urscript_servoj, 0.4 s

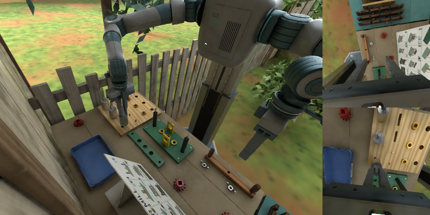R joints 73 36 -95 99 -106 78 -25, 588 -183 117, 0 0 -100, -100 -1 0, 16. L joints 87 72 -88 129 89 -89 -33, 448 367 295, 0 0 -100, 100 0 0, 70. Torso joints 875. Base. Camera 869 351 683, -55 -51 -66, -73 68 9
servoj([1.2817, 0.6325, -1.6624, 1.7354, -1.8561, 1.3557, -0.4337]) # right
rq_move(224) # right
servoj([1.5150, 1.2506, -1.5379, 2.2577, 1.5456, -1.5618, -0.5674]) # left
rq_move(115) # left
set_torso([0.875])
set_base([0.000, 0.000, 0.0000])

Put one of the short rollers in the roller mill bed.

servoj([1.3164, 0.5063, -1.6443, 1.8861, -1.8471, 1.4526, -0.2591]) # right
rq_move(255) # right
servoj([1.5145, 1.2503, -1.5383, 2.2580, 1.5448, -1.5613, -0.5668]) # left
set_base([0.000, 0.000, 0.0003])
